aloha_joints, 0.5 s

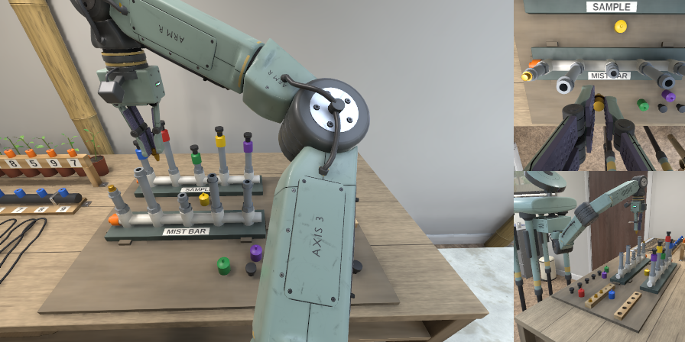R joints 23 124 -70 81 -57 112 -110, 638 219 276, 0 -1 -100, 2 -100 1, 10. Torso joints 603. Base. Head 0 35. Camera 243 0 489, 82 0 -58, 0 -100 0
[0.395, 2.163, -1.220, 1.422, -0.988, 1.952, -1.916, 0.08, 0.603, 0.000, 0.000, 0.000, 0.003, 0.618]

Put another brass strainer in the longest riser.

[0.255, 2.144, -1.273, 1.373, -1.030, 1.928, -1.860, 0.07, 0.602, 0.000, 0.000, 0.000, 0.004, 0.616]
